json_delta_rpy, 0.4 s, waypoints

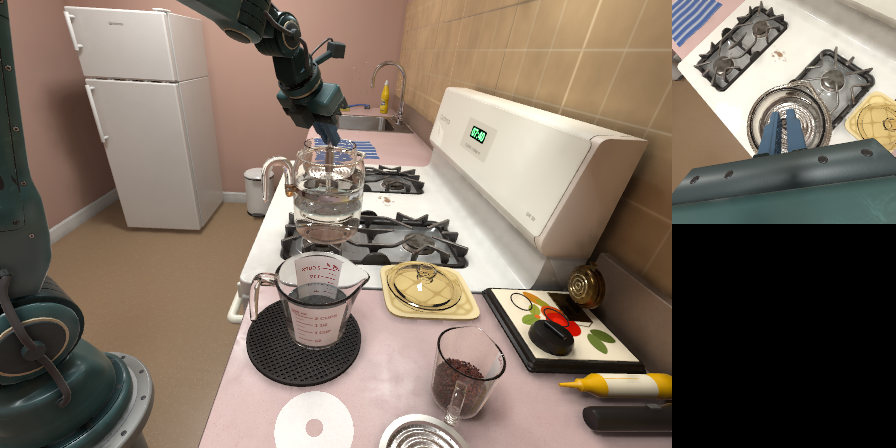R 500 82 1156, 64 11 -76, 16 -99 -1, 9. Camera 48 -372 1308, 64 60 -47, 70 -71 5

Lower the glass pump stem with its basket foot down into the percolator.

{"arm": {"position": {"x": 0.2, "y": 0.0, "z": -41.6}, "rotation": {"roll": -0.3, "pitch": 0.3, "yaw": 0.0}, "grip": 0.06}}
